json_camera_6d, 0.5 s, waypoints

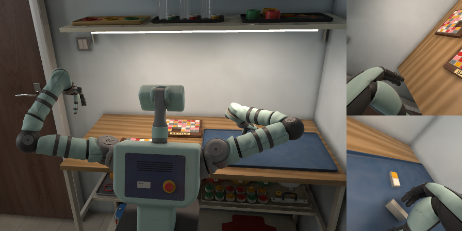R 380 125 1525, 3 91 41, 95 -15 27, 55, tips 12 6 105, 18 74 105, 3 73 105. L -439 -36 1446, 4 91 41, -15 41 -90, 81, tips 13 10 103, 18 -89 104, 3 -90 105. Base. Camera 1643, -3 -91 -41
{"right": {"position": [0.380, 0.125, 1.525], "rotation": [-0.305, -0.386, 0.870, 0.952, -0.153, 0.266], "gripper": 0.055, "thumb": [0.012, 0.006, 0.105], "index": [0.018, 0.074, 0.105], "middle": [0.003, 0.073, 0.105]}, "left": {"position": [-0.439, -0.036, 1.446], "rotation": [0.988, 0.027, -0.150, -0.148, 0.411, -0.900], "gripper": 0.081, "thumb": [0.013, 0.010, 0.103], "index": [0.018, -0.089, 0.104], "middle": [0.003, -0.090, 0.105]}, "base": [0.000, 0.000, 0.000]}

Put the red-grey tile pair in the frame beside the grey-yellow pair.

{"right": {"position": [0.385, 0.134, 1.530], "rotation": [-0.303, -0.386, 0.871, 0.952, -0.153, 0.264], "gripper": 0.037, "thumb": [0.012, 0.014, 0.105], "index": [0.018, 0.065, 0.105], "middle": [0.003, 0.064, 0.105]}, "left": {"position": [-0.439, -0.036, 1.446], "rotation": [0.988, 0.029, -0.150, -0.148, 0.412, -0.899], "gripper": 0.081, "thumb": [0.013, 0.010, 0.103], "index": [0.018, -0.089, 0.104], "middle": [0.003, -0.090, 0.105]}, "base": [0.000, 0.000, 0.000]}
